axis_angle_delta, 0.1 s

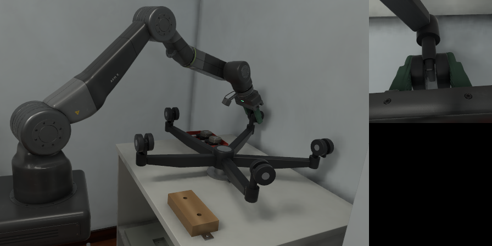R 831 196 131, 53 9 -84, -17 99 1, 43. Base. Camera 129 -817 451, 35 89 -29, 94 -35 7

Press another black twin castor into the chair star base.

position: 0.0 -0.1 0.3; rotation: -0.50 0.86 0.00 0.6; gripper: 6.2
base: 0.0 0.0 0.0
